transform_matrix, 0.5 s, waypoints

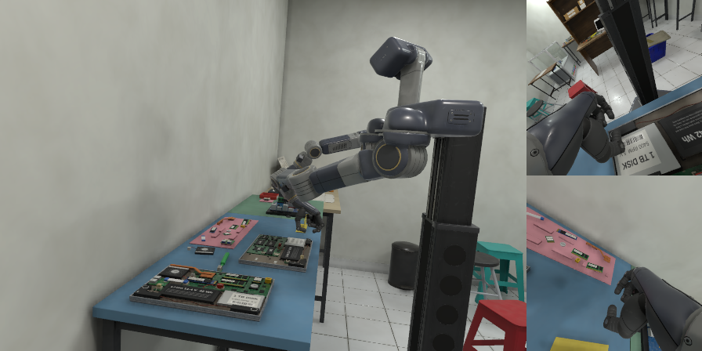R 432 -428 152, 0 1 -100, 98 -20 0, 12, tips 18 28 106, 17 66 108, 6 43 74, -10 41 66, -21 39 60. L 298 -190 49, -6 16 -98, 100 3 -6, 11, tips 18 -28 106, 18 -65 108, 6 -44 69, -10 -42 60, -22 -41 55. Base. Camera 261 1132 404, 17 -98 -11, -98 -18 7
right matrix: 0.204 0.979 0.000 0.432 0.979 -0.204 0.008 -0.428 0.008 -0.001 -1.000 0.152; gripper: 0.012; thumb: 0.018 0.028 0.106; index: 0.017 0.066 0.108; middle: 0.006 0.043 0.074; ring: -0.010 0.041 0.066; little: -0.021 0.039 0.060
left matrix: -0.023 0.998 -0.065 0.298 0.986 0.034 0.164 -0.190 0.166 -0.060 -0.984 0.049; gripper: 0.011; thumb: 0.018 -0.028 0.106; index: 0.018 -0.065 0.108; middle: 0.006 -0.044 0.069; ring: -0.010 -0.042 0.060; little: -0.022 -0.041 0.055
base: 0.000 0.000 0.000

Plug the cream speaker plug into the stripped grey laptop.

right index: 0.017 0.067 0.108; middle: 0.006 0.043 0.075
left matrix: -0.019 0.997 -0.069 0.299 0.986 0.030 0.162 -0.185 0.163 -0.065 -0.984 0.052; thumb: 0.018 -0.029 0.106; index: 0.018 -0.064 0.108; middle: 0.006 -0.044 0.074; ring: -0.010 -0.041 0.066; little: -0.021 -0.039 0.059
